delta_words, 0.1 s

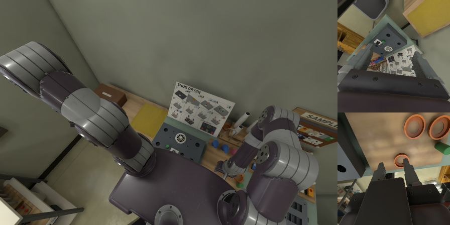R 308 866 121, -1 100 1, 89 1 -45, 45. L -296 618 309, 44 89 6, -14 1 99, 94. Base. Camera 970, 0 85 53, 100 0 0

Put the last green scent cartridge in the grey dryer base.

R right 28 down 1 near 14 tipnear 1 cw 9 tipright 1 L right 0 tipaway 0
